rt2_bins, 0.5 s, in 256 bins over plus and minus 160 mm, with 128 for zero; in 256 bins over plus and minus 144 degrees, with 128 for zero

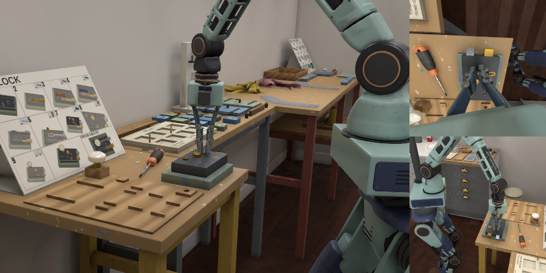R 400 -296 67, 0 0 -100, -99 12 0, 8. Base. Camera 410 1008 429, -1 -97 -25, -100 0 4

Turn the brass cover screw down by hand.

0 124 131 128 128 128 83 245 128 128 128
